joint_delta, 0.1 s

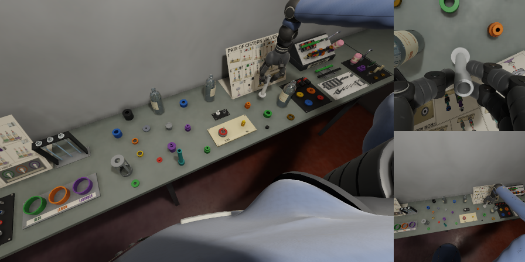R joints 92 66 -113 80 -69 4 42, 736 -691 173, 0 -1 -100, 46 89 0, 11, tips 0 -16 177, 15 18 179, -15 16 178. Torso joints 907. Base. Head -21 57. Camera 123 -36 889, 51 -19 -84, -36 -93 0

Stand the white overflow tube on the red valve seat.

R501503502514498496502489t500504498i500496499m500498499 B500500500 E501500
